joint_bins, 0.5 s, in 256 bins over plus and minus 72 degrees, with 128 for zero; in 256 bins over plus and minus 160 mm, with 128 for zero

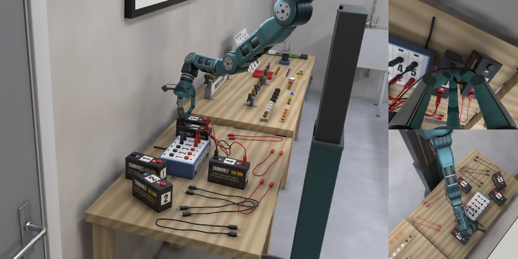R joints 32 39 46 37 -100 68, 512 -195 146, 1 -1 -100, -15 -99 1, 0, tips 0 -6 154, 8 5 154, -8 4 153. Torso joints 843. Base. Camera -55 1632 888, 25 -89 -39, -95 -30 6

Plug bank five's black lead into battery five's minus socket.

128 129 124 128 130 127 0 128 128 128 127 128 128 128 128 128 128 128 128 128
